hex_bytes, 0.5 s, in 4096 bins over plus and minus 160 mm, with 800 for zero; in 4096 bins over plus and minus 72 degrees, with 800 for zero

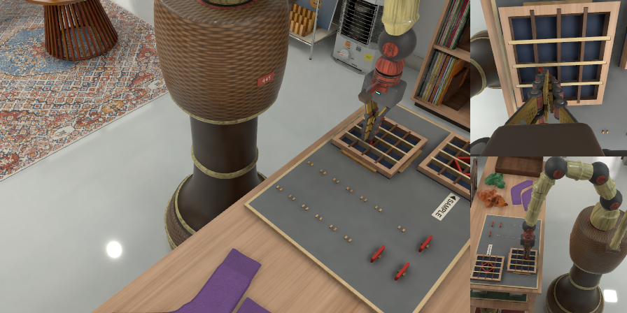R 364 783 858, 1 100 1, 69 0 -72, 0. Base. Camera 843, 0 71 70, 100 0 0

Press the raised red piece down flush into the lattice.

8067F489A800800800FFF800800800
